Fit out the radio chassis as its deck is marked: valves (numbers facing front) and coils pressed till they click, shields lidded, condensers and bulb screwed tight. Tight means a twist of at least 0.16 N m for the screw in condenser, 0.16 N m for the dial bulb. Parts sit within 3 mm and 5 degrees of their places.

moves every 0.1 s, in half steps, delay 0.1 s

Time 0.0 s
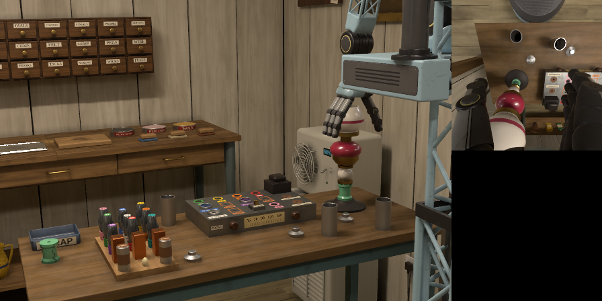C512 R607589723500600499406500467152t500408676i530590678m500590678r470590678e623412682

hold
Ri500503499r500503499
Ri500513494r500513494
Ri500520490r500520490
Ri500528483r500528483
Ri500522485r500522485
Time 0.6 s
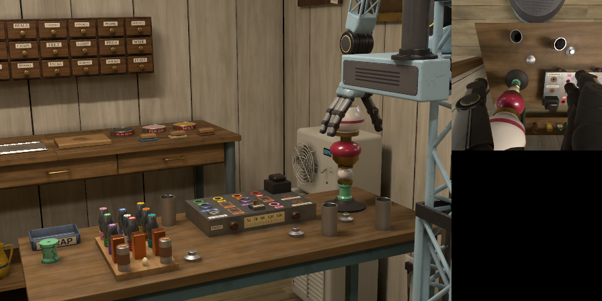C512 R607589723500600499406500467152t500408676i530610669m500590678r470610669e623412682

Ri500512491r500512491
Ri500506495r500506494
Ri500503497
Rr500503497
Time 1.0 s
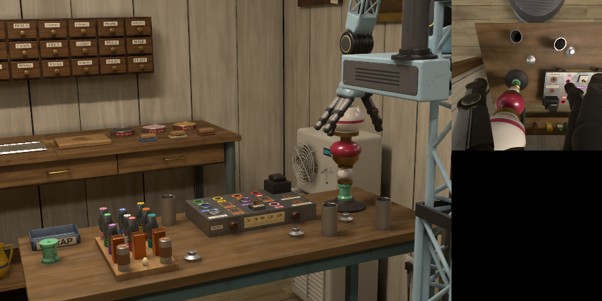C512 R607589723500600499406500467152t500407676i530623659m500590678r470621660e623412682

Ri500503498r500503497
Ri500504496r500503497
R500498500i500503497r500503497e502502496
Rr500503497e503502492
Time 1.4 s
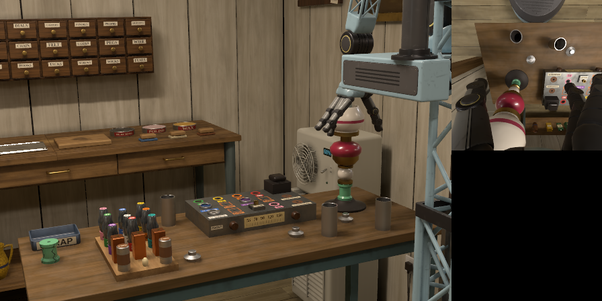C512 R607589723500600499406500467152t500407676i530625657m500590678r470619662e623412682

Rr500503497e503504490
Rr500503497e503504488
Rr500503497e505506486
Rr500504497e505508484
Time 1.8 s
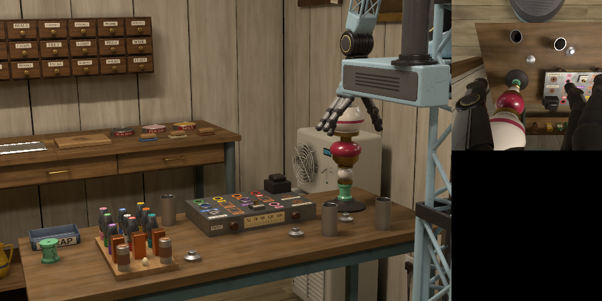C512 R607589723500600499406500467152t500407676i530625656m500590678r470617664e624413679

Re507508482
Re507508480
Rr500505496e509510477
Rr500505496e508512475
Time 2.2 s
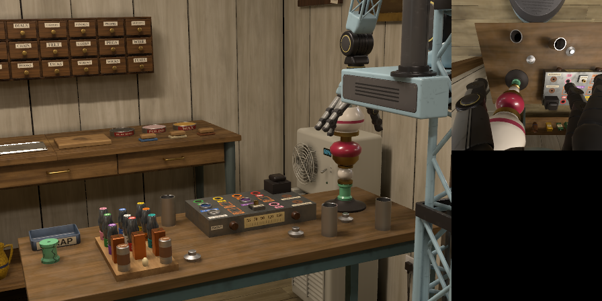C512 R607589723500600499406500467152t500407676i530625656m500590678r470621661e625415675

R502498500r500504496e508514473
Re508514473
Rr500503497e508516471
Rr500503497e508518471
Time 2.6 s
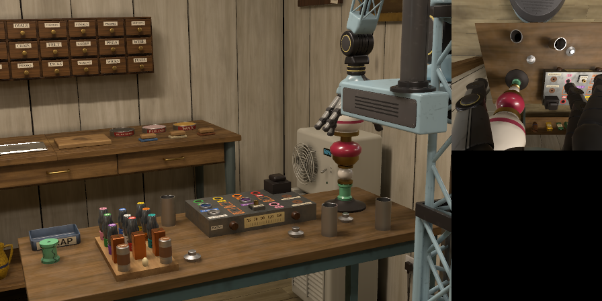C512 R608589723500600499406500467152t500407676i530625656m500590678r470621660e627418670

Re508520469
Re508520469
Re508520469
Rr500503497e508520471
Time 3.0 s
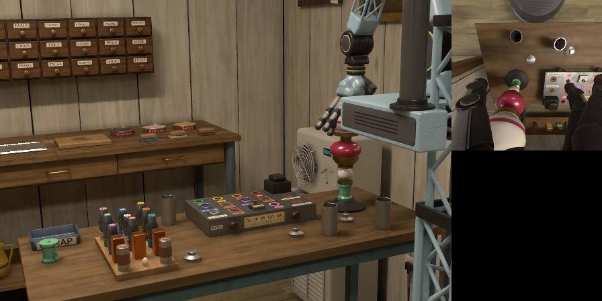C512 R607589723500600499406500467152t500407676i530625656m500590678r470621661e628422664

Re506522472
Re506522472
R500500500r500503497e506522472
Re506524472
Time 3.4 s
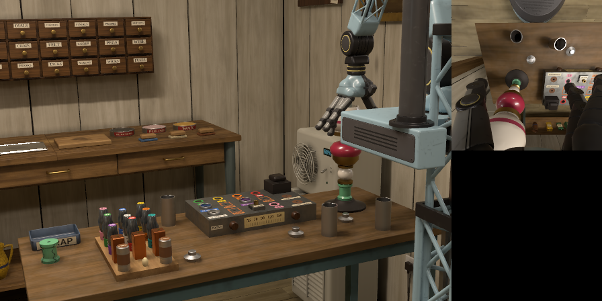C512 R607589723500600499406500467152t500407676i530625656m500590678r470619662e630426658

Rr500503497e506526470
Rr500503497e504526470
Rr500503497e504526470
Rr500503497e504526472
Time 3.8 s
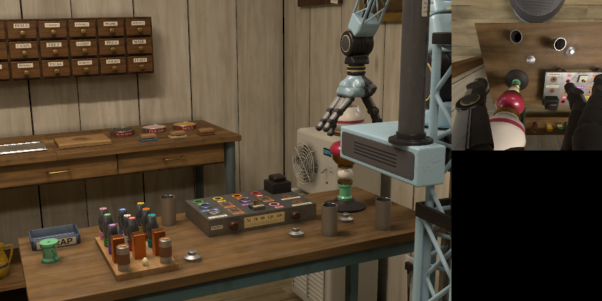C512 R607589723500600499406500467152t500407676i530625656m500590678r470617664e631431651

Re504528472
Rr500505496e504528472
Rr500506495e504530472
Re504530472
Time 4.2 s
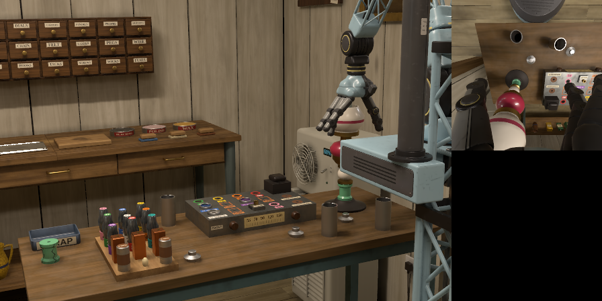C512 R607589723500600499406500467152t500407676i530625656m500590678r470618663e632437645

Rr500505496e502532472
R500502500r500505496e502532472
Rr500505496e502528476
Rr500503497e501524482
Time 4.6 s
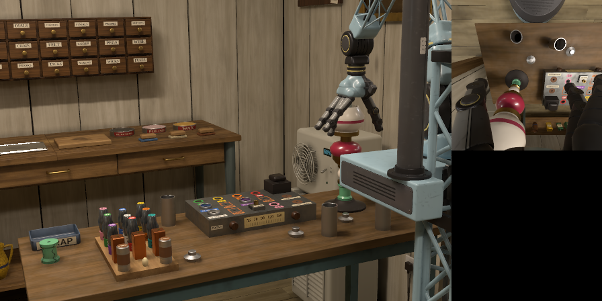C512 R607589723500600499406499467152t500407676i530625656m500590678r470622659e632443640

Re501520484
Re501518488
Re501516488
hold
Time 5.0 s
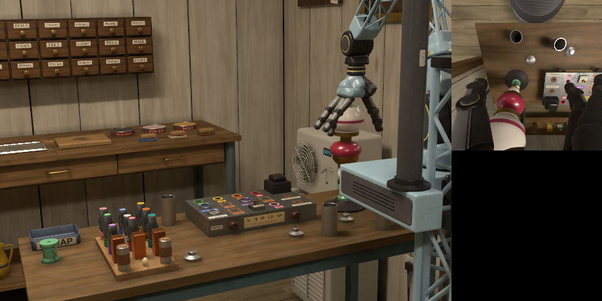C512 R607589723500600499406499467152t500407676i530625656m500590678r470624657e632447637

Re499512492
hold
hold
hold
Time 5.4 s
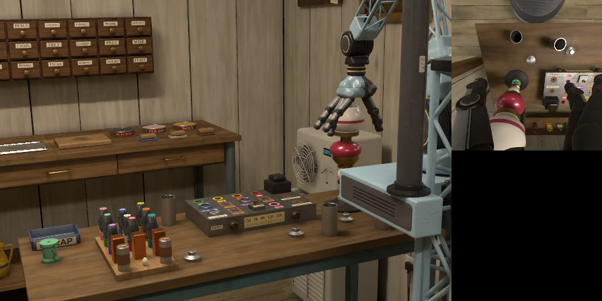C512 R607589723500600499406499467152t500407676i530625656m500590678r470624657e632448635

hold
hold
R500502502 B499500500
R498502506 B497500500
R497500510 B494500500
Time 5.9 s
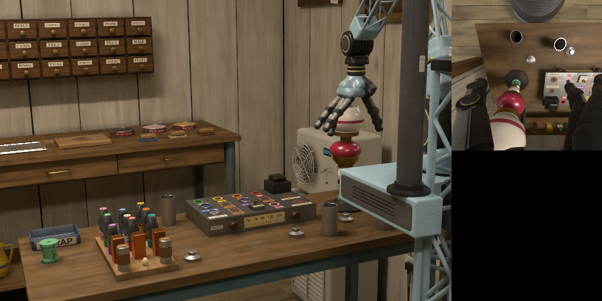C512 R607589723500600499406499467152t500407676i530625656m500590678r470624657e632448636

R495500514 B492500500
R493500518 B490500500
R492500525 B488500500
R490500527 B486500500
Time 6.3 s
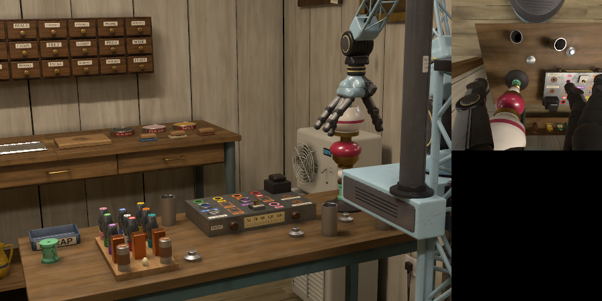C512 R607589723500600499406499467152t500407676i530625656m500590678r470624657e633450635

R490500527 B484500500
R490500531 B484500500
R490500531 B483500500
R490500531 B484500500
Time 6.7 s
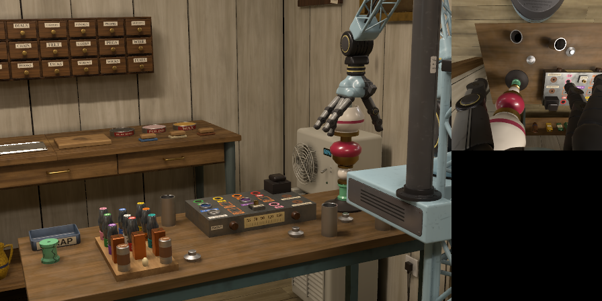C512 R607589723500600499406499467152t500407676i530625656m500590678r470624657e635452634

R490500529 B484500500
R492498529 B485500500
R492502525 B486500500
R493500520 B488500500
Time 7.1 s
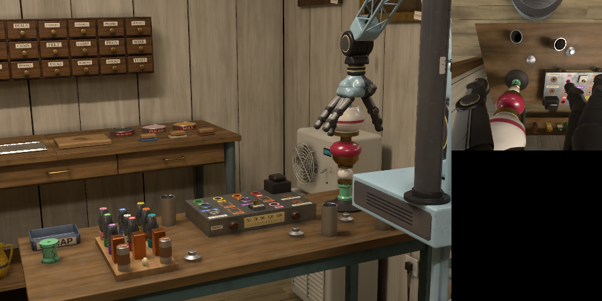C512 R607589723500600499406499467152t500407676i530625656m500590678r470624657e636454632

R493500516 B491500500
R495500514 B493500500
B496500500
R500500504
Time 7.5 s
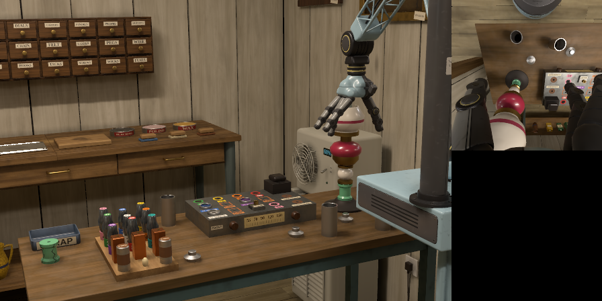C512 R607589723500600499406499467152t500407676i530625656m500590678r470624657e637455631

R502500502
B500500502
R502500500 B500500503
R502500500500502500500 B500500504
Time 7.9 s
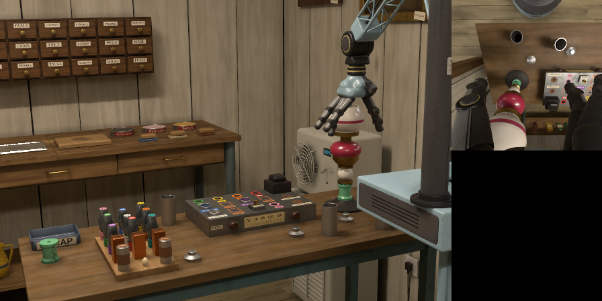C512 R607589723500600499406499466152t500407676i530625656m500590678r470624657e637455631

R506500502 B500500505
R510500503 B500500507
R510500501500502500500 B500500508
R512500501 B500500508
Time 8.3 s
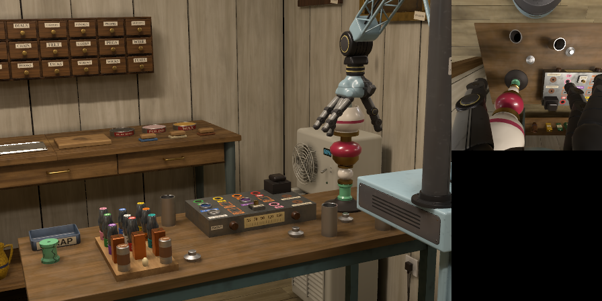C512 R606589723500600499406499466152t500407676i530625656m500590678r470624657e636455631

R516500503500502498500 B500500509
R520500505500504500500 B500500511
R520500505500504500500 B500500512
R522500507500504500500 B500500513
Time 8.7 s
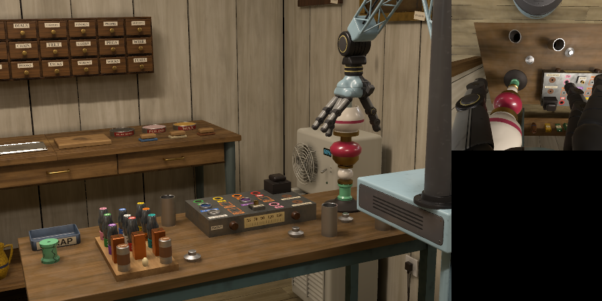C512 R605589723500600499406499466152t500407676i530625656m500590678r470624657e635455631

R526500506500504500500 B500500513
R528500506500506500500 B500500515
R532498506500506500500 B500500516
R533498508500506500500 B500500517
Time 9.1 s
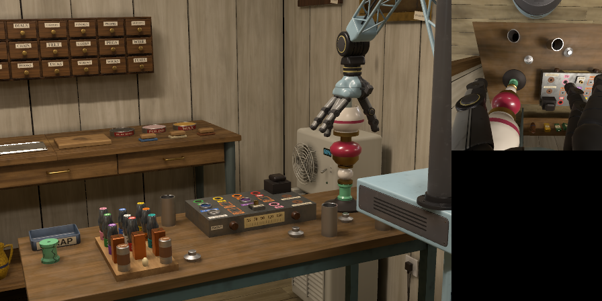C512 R603589722500600499406499465152t500407676i530625656m500590678r470624657e633455631

R537500510500506500500 B500500517
R539500509500506500500 B500500518
R541500509500506500500 B500500519
R541500509500506500500 B500500520
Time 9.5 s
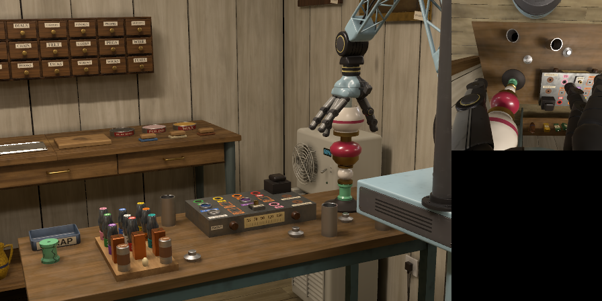C512 R603589722500600499407499464152t500407676i530625656m500590678r470624657e632455630

R541500509500508498500 B500500521
R545500511500508498500 B500500521
R547500511502508500500 B500500522
R551500513502508500500 B500500523
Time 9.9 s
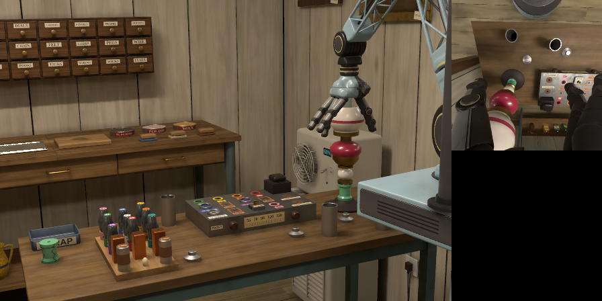C512 R601589722500600499407500464152t500407676i530625656m500590678r470624657e630456630

R551500513500508500500 B500500524
R551500513500508500500 B500500524
R553500513500510500500 B500500524
R555498512500510500500 B500500525
